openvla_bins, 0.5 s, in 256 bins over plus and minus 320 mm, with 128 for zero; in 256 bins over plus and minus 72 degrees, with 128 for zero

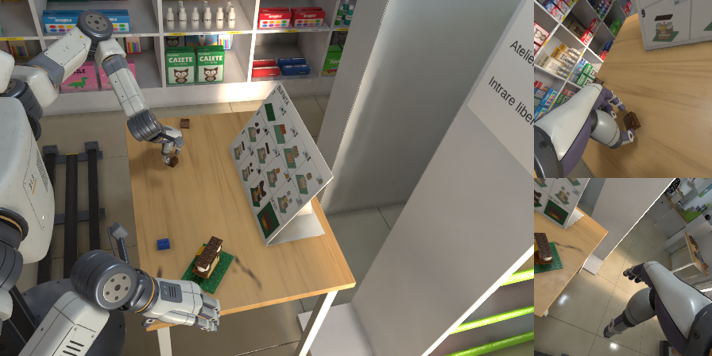R -161 255 794, -12 68 72, 96 -10 26, 96, tips 15 -12 123, 21 106 124, 4 106 125, -13 107 122, -28 104 102. L -308 -72 1397, -13 68 72, -42 62 -66, 25, tips 15 -19 124, 15 -75 126, 7 -44 74, -10 -40 66, -22 -39 60. Base. Camera 1035, 12 -68 -72

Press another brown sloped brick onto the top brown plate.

128 128 128 128 128 128 255 128 128 128 128 128 128 128 128 128 128 128 128 128 128 128 127 131 131 128 128 128 55 128 126 128 128 130 128 128 128 128 128 128 128 128 128 128 128 128 128
